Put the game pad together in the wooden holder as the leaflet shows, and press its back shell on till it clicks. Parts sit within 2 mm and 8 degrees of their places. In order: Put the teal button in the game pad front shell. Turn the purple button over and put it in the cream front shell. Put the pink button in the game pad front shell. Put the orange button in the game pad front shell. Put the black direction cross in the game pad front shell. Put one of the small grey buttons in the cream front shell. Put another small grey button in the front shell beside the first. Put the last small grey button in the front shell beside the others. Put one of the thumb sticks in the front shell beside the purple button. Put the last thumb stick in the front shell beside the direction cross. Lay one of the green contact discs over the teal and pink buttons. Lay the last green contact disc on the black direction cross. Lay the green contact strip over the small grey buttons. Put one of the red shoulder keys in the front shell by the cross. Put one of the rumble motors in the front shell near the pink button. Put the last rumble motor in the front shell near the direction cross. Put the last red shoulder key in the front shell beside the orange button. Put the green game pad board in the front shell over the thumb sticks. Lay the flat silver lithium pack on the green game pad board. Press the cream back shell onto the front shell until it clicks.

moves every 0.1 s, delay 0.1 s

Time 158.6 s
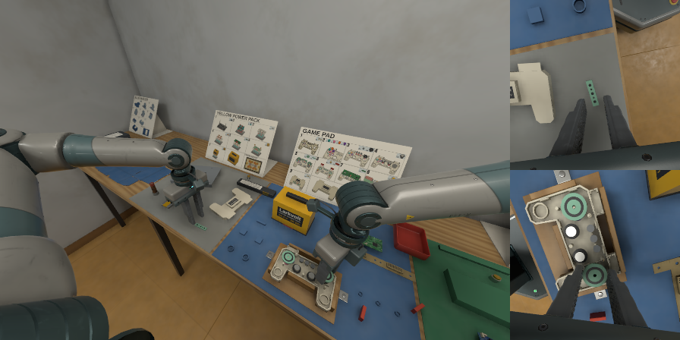C534 R547626304500600500583500556038e625532284 L445625351500600500443500418029e366544323

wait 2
R501500498 L501499499
R503500498 L502498498
hold
R502500499
L501499499
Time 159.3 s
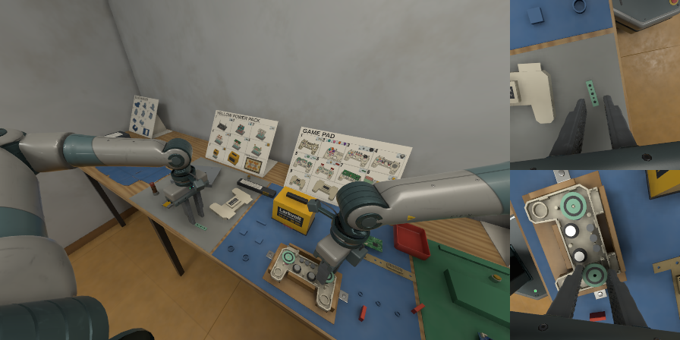C534 R548626304500600500583500556038e626532284 L446625350500600500443500418029e367544323

hold
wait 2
R500501499
R499503499
R499505499
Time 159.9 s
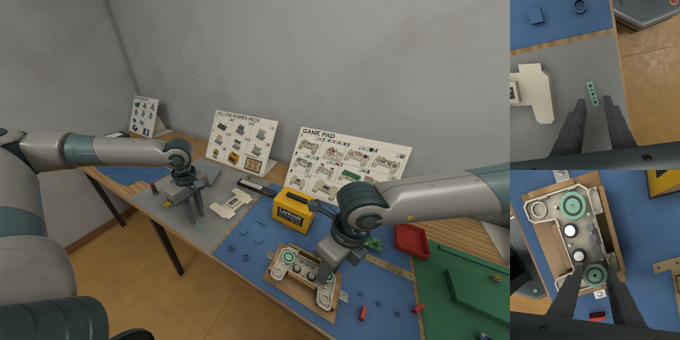C534 R548627304500600500583500556038e626533284 L446625351500600500443500418029e367544323

R500506499
R500505499
R501504499500500500500
hold
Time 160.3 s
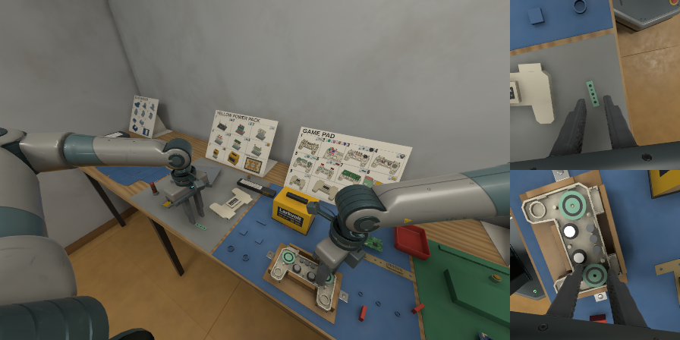C534 R547629304500600500583500556038e625534285 L446625351500600500443500418029e367544323

hold
hold
R500500499500500500504 L502504499500498500500
L503510499500496500500
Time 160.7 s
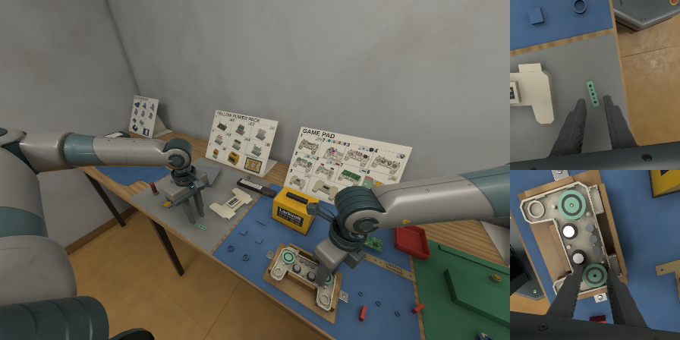C534 R547629304500600500583500556042e626534285 L446625351500600500444500417029e367544323

L503519500500493500500
L503526500500491500500
L502527500500491500500
R500498499 L502522499500493500500
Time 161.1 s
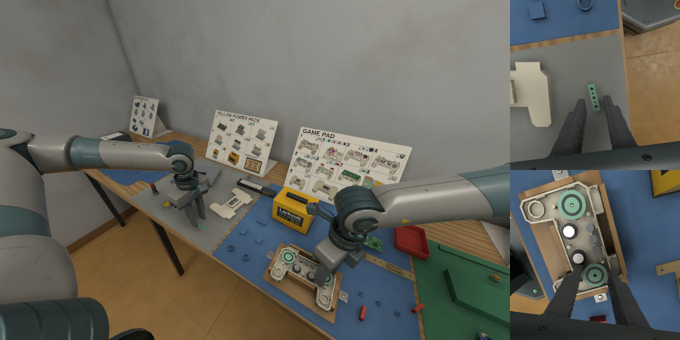C534 R547629304500600500583500556042e625535285 L447632351500600500450500413029e368546325

R500493499 L501513499
R503486498 L501507498
R517480494500502500500e514486482
R533478489500504500503e528484467 L501500499501500500481
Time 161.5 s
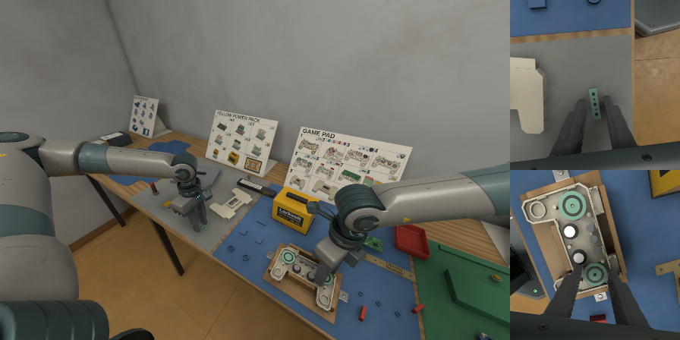C534 R548627304500600500583500556042e627532283 L447637351500600500454500411029e369548326

R550483484500505500500
R560489482500506500500
R566495481500506500500
R567498480500507500503e544507434
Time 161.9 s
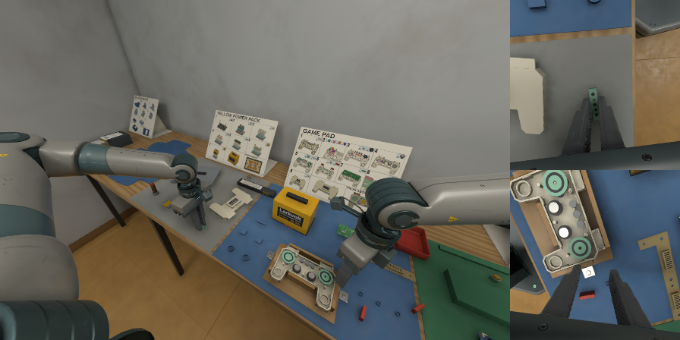C534 R567621298499600500587500550045e642531265 L447637351500600500454500411012e369548326

R567499480500507499500
R566500480500507499500
R563501481500506499500
R558502482500505499500 L500498499
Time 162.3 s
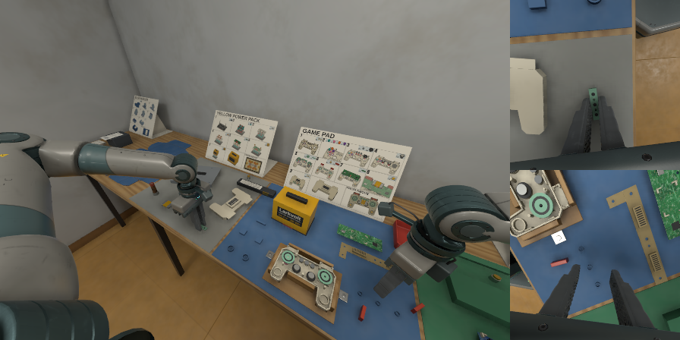C534 R589621292499600500590500543048e655535241 L447637351500600500454500411012e369548326

R544504486500504499500e515512457 L500492498
R529505491500503499500e508507474 L500483498
R515504495 L505469497
R506502498 L513459495500501500500e507480504
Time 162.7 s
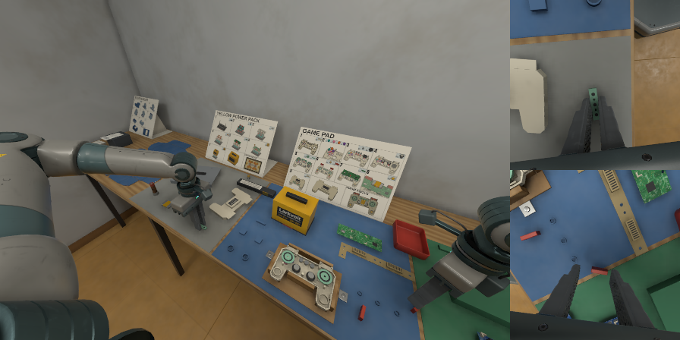C534 R600623289500600500592500539048e659538229 L447634351500600500454500411012e368546326

L529457488
L544463481
L556476475499501500500
L562486473499502500500e558473538
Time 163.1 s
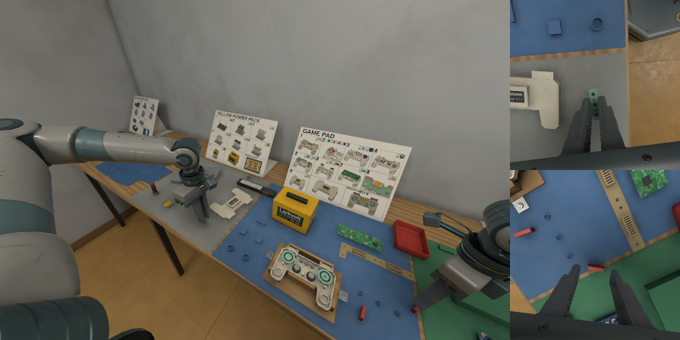C534 R601623289500600500592500539048e659538229 L457621347500600501454501411012e377537332

L564495471e566475538
L565498472
L565499471500501499500
L565499471500501499500
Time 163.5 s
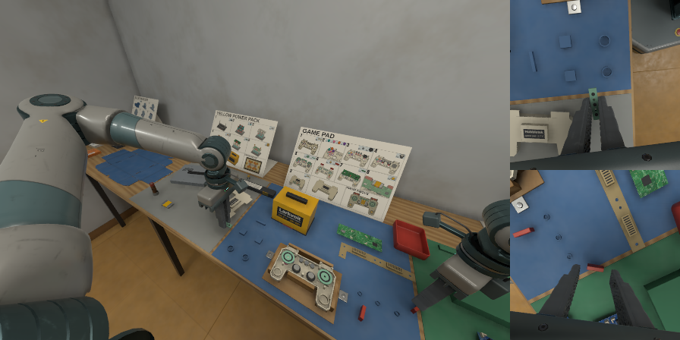C534 R601623289500600500592500539048e659538229 L479619338499600500452500412012e400529344

L565499471e579487524
L565500471500501499500e580488519
L565500472e582490513
L565500472500502499500e579494509
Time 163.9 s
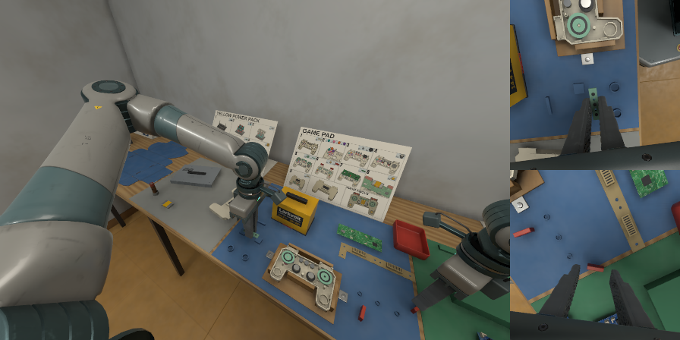C534 R601623289500600500592500539048e659538229 L500619329499600501451500413012e427525352

L565500472e577497505
L564501472e577500500
L562505473499501499500e573504497
L556510475
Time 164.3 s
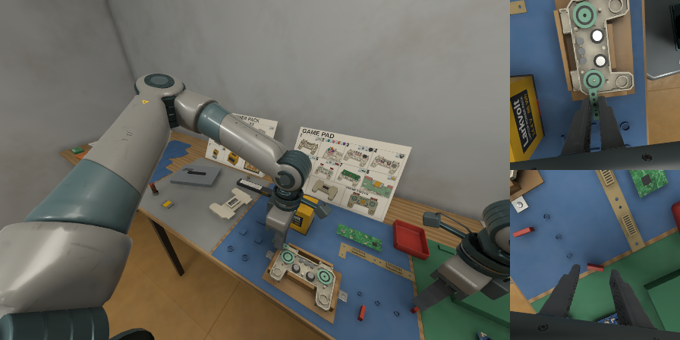C534 R601623289500600500592500539048e658538229 L523619320499600501450500414012e454524352

L542515482500501499500
L526518488
L512515495
L503509498
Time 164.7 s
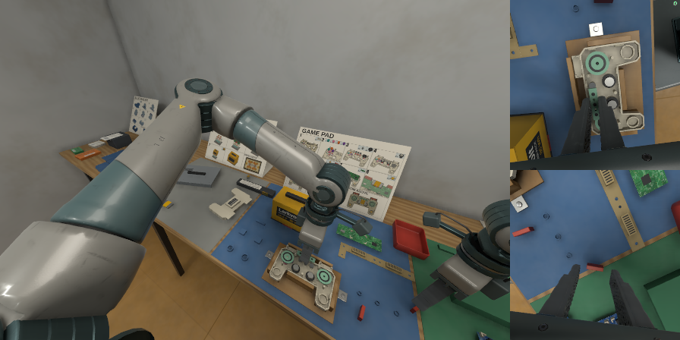C534 R601623289500600500592500539048e658538229 L537625314499600500449500414012e467527351

L500504499
hold
hold
hold
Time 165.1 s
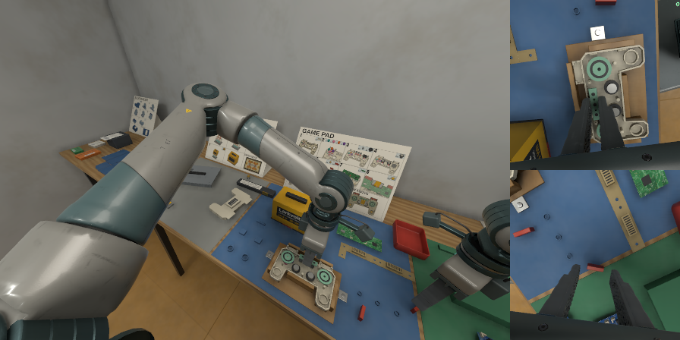C534 R601623289500600500592500539048e658538229 L537626313500600500449500414012e468528352

hold
hold
R498499500 L498499500
R497499500 L497499500
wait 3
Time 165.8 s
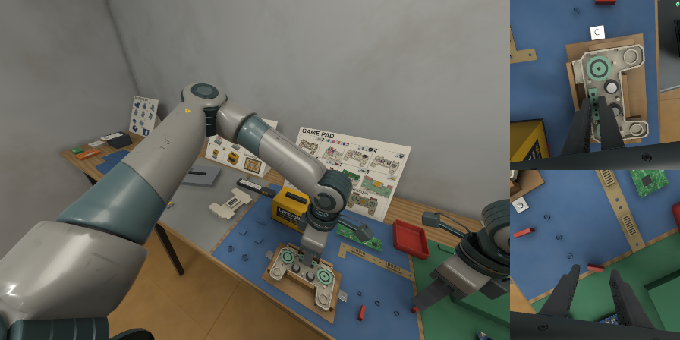C534 R601623289500600500592500539048e658538229 L537626314500600500449500414012e467528352

hold
L499500500
L498502500500501500500
L497505500
L498506500
L498506500
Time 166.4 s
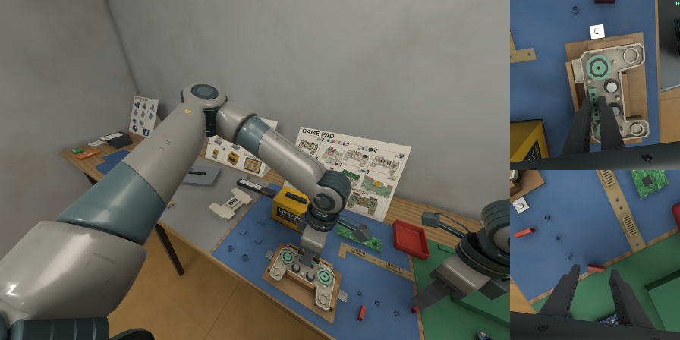C534 R600623289500600500592500539048e658538229 L536628314500600500448500414012e467529352

L499505499
L499504499
hold
hold
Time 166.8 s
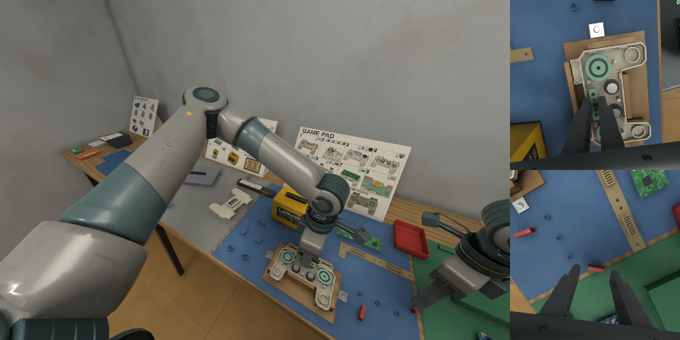C534 R600623289500600500592500539048e658538229 L536629314500600500448500415012e468530352

hold
R500503500500501500500 L499500500500500500504
R501509499
R501519499500502500500
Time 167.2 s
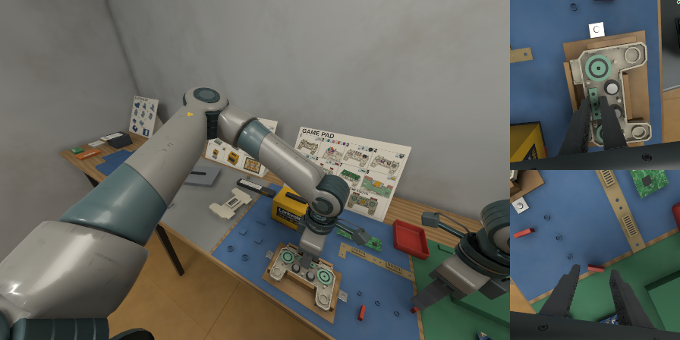C534 R601625289500600500592500538048e658539229 L536630314499600500448500415016e468531352

R501526499500502500500
R500526499500502500500
R500522499 L498498499
R499513500 L498492499
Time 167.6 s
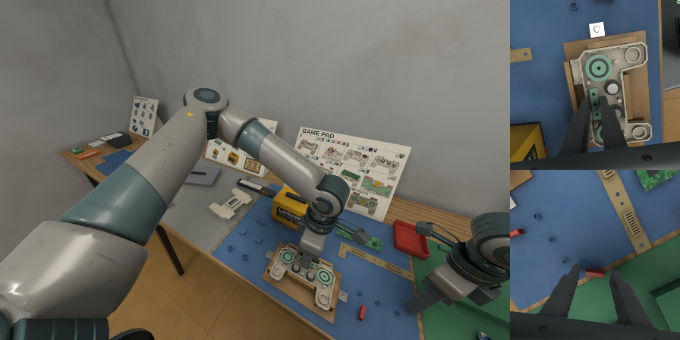C534 R601633289500600500593500537048e659543230 L536630314499600500448500415016e468531352

R499507500 L497484500500499499500
L489474507500493499500e482482498
R499500499500500500481 L479469515500486500500
L465471527500480500500
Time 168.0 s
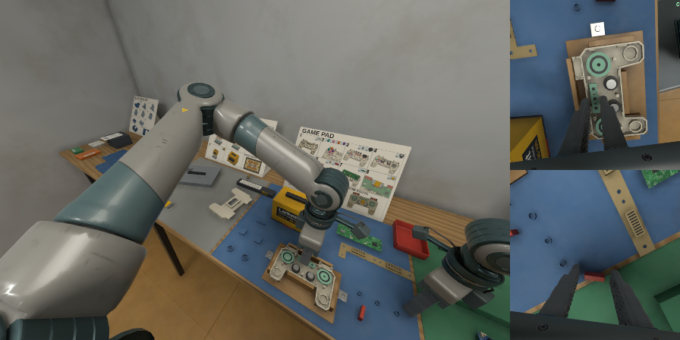C534 R601635289500600500593500537037e659544231 L533623316500600500454500411016e462525352

L455479535500477500505
L449489541500476500500
L447495544500475500504e433499500
R499499500e498497504 L448498546500475500500
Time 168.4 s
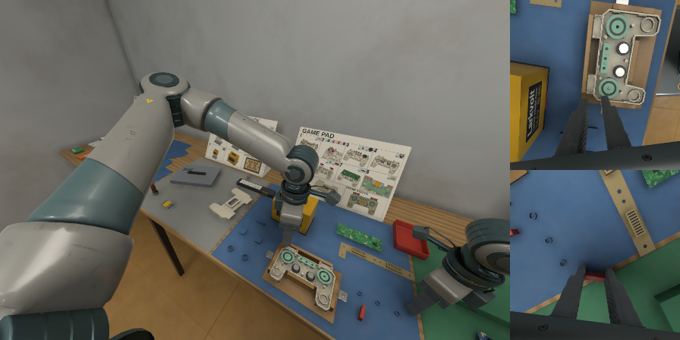C534 R601635289500600500593500537032e659544230 L516618331500600500483500401024e441523352

L450498547500475500500
L452498550500475501500
R499498499 L455499552500475501506
R499493499 L459500555500475501500
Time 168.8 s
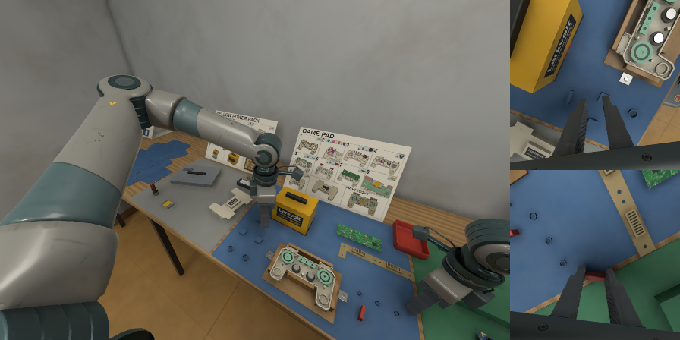C534 R602635289500600500593500536032e659544231 L502617345500600500509500400030e421525350

R499485500500502500500 L463500558501475500503e466508493
R494473502500508500500 L468500561501475500500
R487464505500514500500 L473499563501476500500
R473463511500520500500 L478499564501476501500
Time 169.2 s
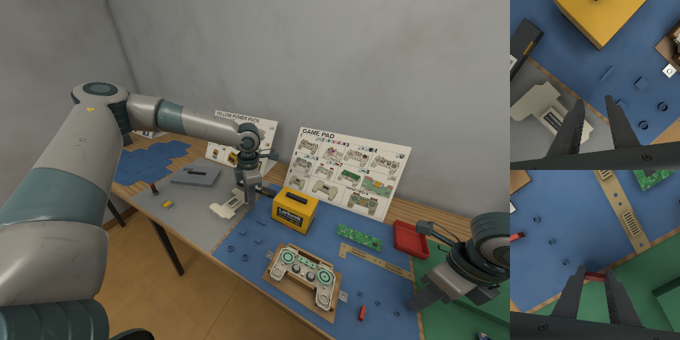C534 R600628289500600500596500530032e659540231 L491618366500600500537499407033e410528348

R461468518500523500500e482472541 L483499566501475501500
R450479523500525500500 L489499567501475501500e514506506
R445487525500526500500 L493499569501475500500e523506509
R442494525500526500500 L498499568501475500500e530508511
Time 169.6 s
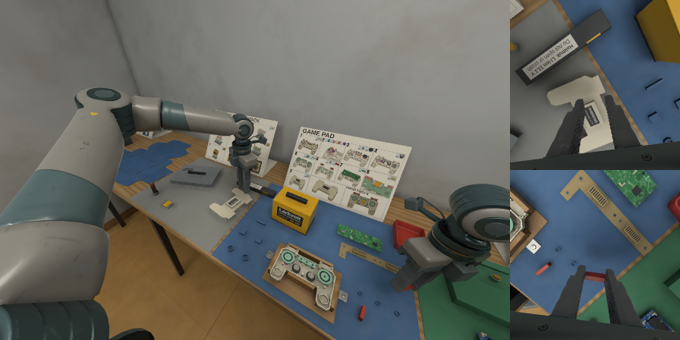C534 R586619296500600500600500502032e651531247 L486617388500600499563499422033e413530350

R442497526500526500500 L501499568501475500500e538510513
R442500526500526501500 L504499568502475500500
R443502526500526501500 L506501567502476500500
R446505524500525501500 L508504563502477500500
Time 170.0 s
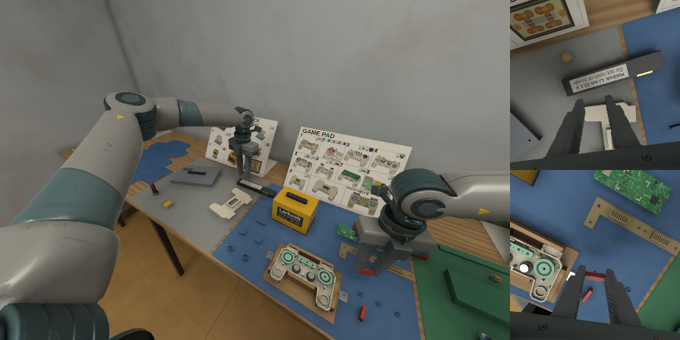C534 R564619306501600500595499468032e638527268 L487618414500600499584499446033e426534354

R450508522501523501500e460501546 L509509555501479500500
R463513515501518501500e470505534 L507512540502484501500
R477516509501512501500e481508522 L505514524502489501500
R490514503 L504510510
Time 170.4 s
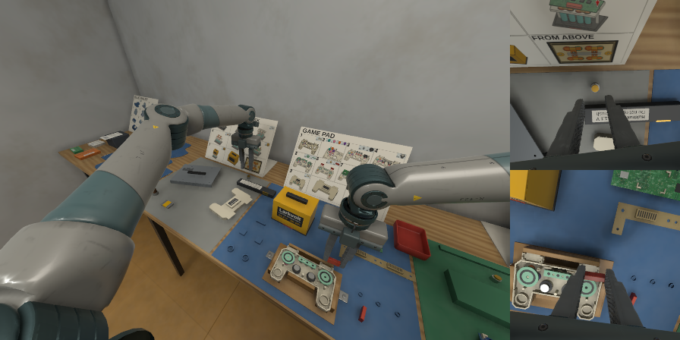C534 R552623311501600500587499451032e626527281 L488622427500600499592500462033e441542356

R497508500
R500503499500501500500 L502500500501499500500
hold
hold
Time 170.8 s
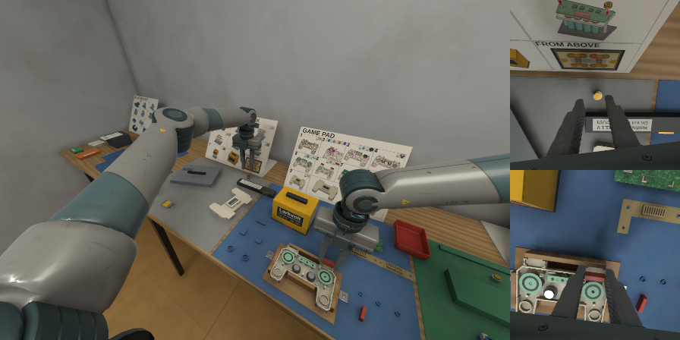C534 R551625312500600500586500448032e625529282 L489623428500600500593500464033e442543357

hold
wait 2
L501498497
R501499498
L501498497
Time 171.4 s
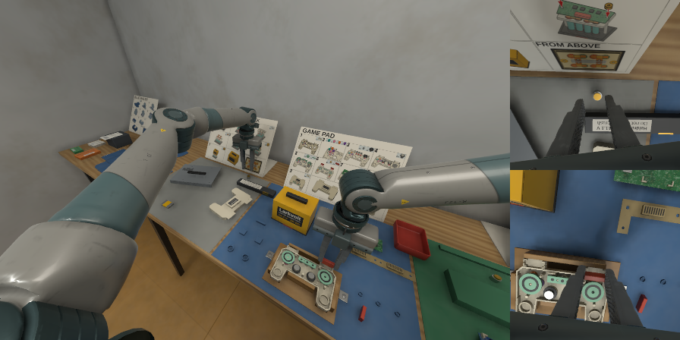C534 R552625312500600500586500448032e625529282 L489623428500600500593500464033e442543357

hold
hold
hold
R500500499 L500499498
R499502498
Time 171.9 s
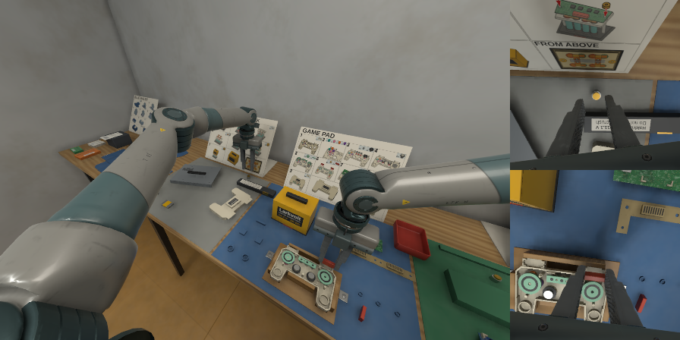C534 R552625311500600500586500448032e625529282 L489623428500600500593500464033e442543357

R499505498
R499506498
R500506499
R500505499
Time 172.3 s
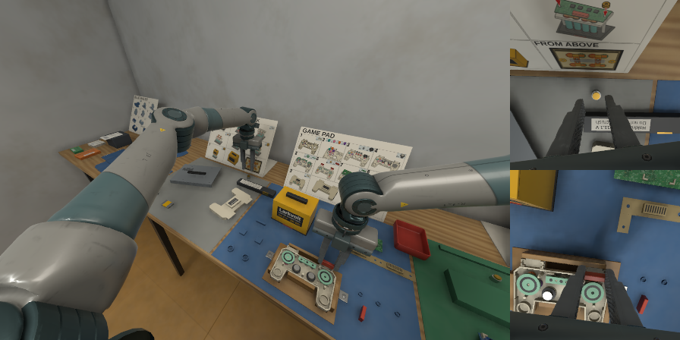C534 R551627311500600500586500448032e625530283 L489623428500600500593500464033e442543357

R500505499
R500504499
R500503499
hold
